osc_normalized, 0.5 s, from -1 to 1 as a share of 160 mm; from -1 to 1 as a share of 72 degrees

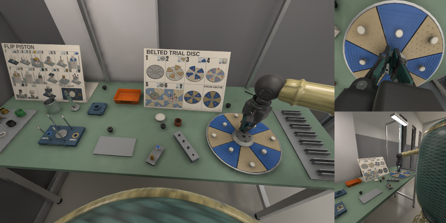R 632 -198 56, 7 -5 -100, -66 -75 -1, 8. Base. Head 17 47. Camera 127 22 602, 66 20 -73, 29 -96 0

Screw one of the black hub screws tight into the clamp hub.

[-0.042, -0.024, 0.000, -0.003, 0.002, -0.336, 1.00, 0.000, 0.000, 0.000, 0.000, 0.000]
